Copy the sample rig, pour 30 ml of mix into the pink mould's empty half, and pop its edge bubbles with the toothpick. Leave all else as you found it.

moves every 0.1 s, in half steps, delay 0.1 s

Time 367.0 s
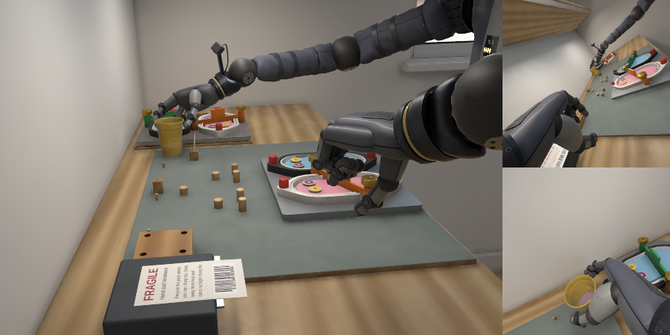C519 R448570533461557428412501548078t515501625i524593625m506594625r490540566l479539559e562537588 L526554382477591534550541424022t515479624i515428625m506457574r490460566l478461559e625529351

Rt500498500i500501500m500501500
R500500500
Rt500504500i500496500m500496500
Ri500495500m500495500
Rt500505500i500495500m500495500
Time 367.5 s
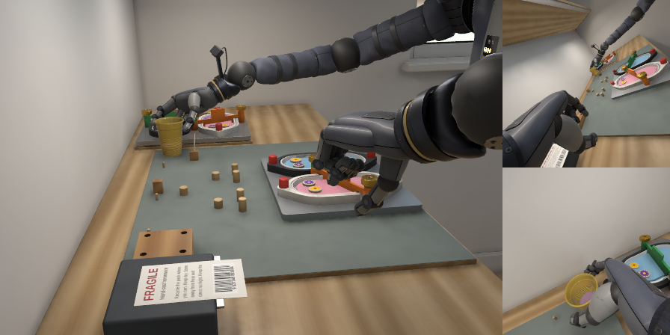C519 R447571532461557428413501548079t515500624i524593625m506594625r490540566l479539560e561538586 L526554382477591534550541424022t515479624i515428625m506457574r490460566l478461559e625529351

Rt500505500i500495500m500495500
Ri500495500m500495500
Rt500504500i500495500m500495500
Rt500504500i500495500m500495500
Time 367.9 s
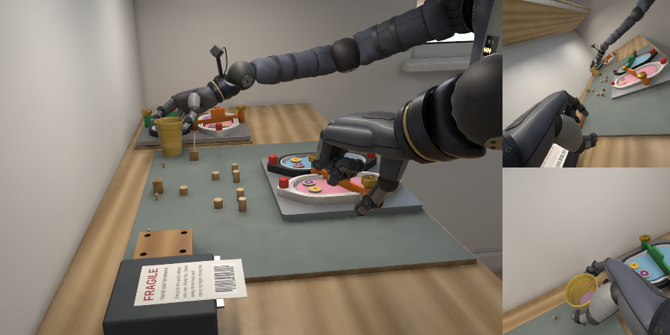C519 R447571532461557428413501548065t515506624i524586625m506586625r490540566l479539560e561538586 L526554382477591534550541424022t515479624i515428625m506457574r490460566l478461559e625529351

Rt500504500i500495500m500495500
Rt500499500i500499500m500495500
Rt500501500m500499500
Rt500506500i500498500m500499500r500500499l500500499
Rt501512500i500495500m500497500r500500497l501500497
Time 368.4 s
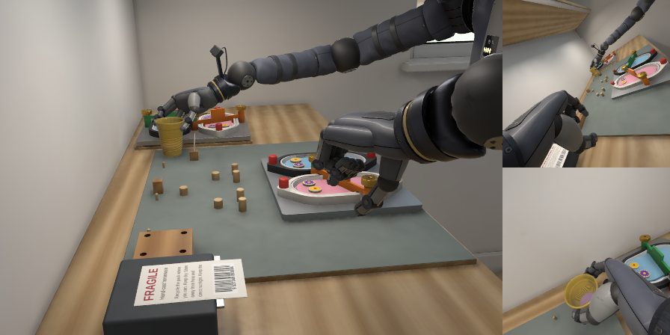C519 R447571532461557428413501548060t515507624i524583625m506581625r490540566l479539560e561538586 L526554382477591534550541424022t515479624i515428625m506457574r490460566l478461559e625529351

Rt501513499i499494500m500496499
Rm500495499r500500497l501501497
Rt500512499i499492500m500493499r500500497l501500497
Rt500511499i500492499l500500498
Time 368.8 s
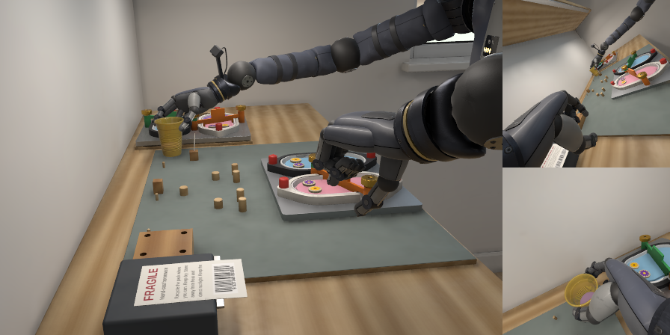C519 R447571532461557428413501548056t515511624i523582626m506581625r490540563l479539557e561538586 L526554382477591534550541424022t515479624i515428625m506457574r490460566l478461559e625529351

Rr500500497l500500498
R500496500
R500472500i499495500m500495499r500501497l500501498e498484507
R502444499e496472514
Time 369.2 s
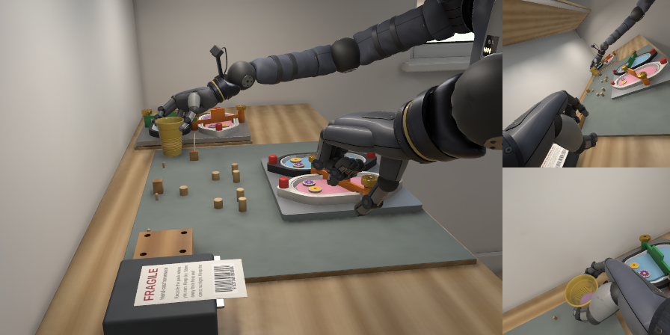C519 R447571532461557428413501548054t515511624i524580625m506580625r490540559l479540554e561538586 L526554382477591534550541424022t515479624i515428625m506457574r490460566l478461559e625529351

R512432492500496500500
R522436483503488500500r500501498l500501498
R530452474506470500500
R539470466508452501500
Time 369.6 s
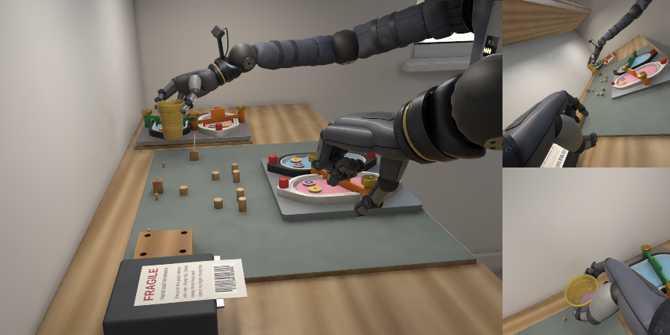C519 R450558530463558427411500545054t515511624i523581625m506580625r490541557l478541552e561532590 L526554382477591534550541424022t515479624i515428625m506457574r490460566l478461559e625529351

R547480459508444501500r499502499
R552484453510442502500
R553484449508442503500
R555484447508442503500
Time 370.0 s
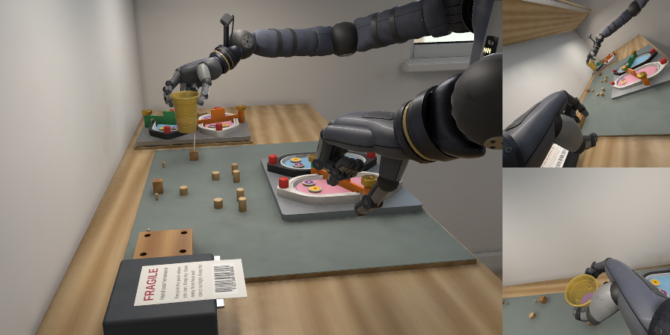C519 R460553521492563423400498509054t515511624i523581626m506580625r490543556l478541551e561528591 L526554382477591534550541424022t515479624i515428625m506457574r490460566l478461559e625529351

R555486450510444502500
R556486449508444501500
R555486447508442501500
R554486446510442502500
